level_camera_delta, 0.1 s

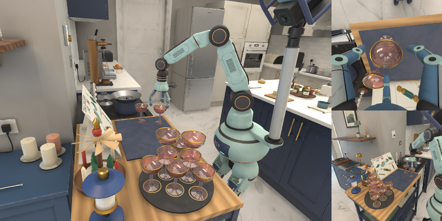R -10 436 1166, -1 100 0, -24 0 -97, 103, tips 0 -60 147, 51 29 147, -51 30 147. Base. Camera 585, 2 38 92, 100 -6 0

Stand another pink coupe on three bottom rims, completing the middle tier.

R500507499500500500501t500500500i500500500m499500500
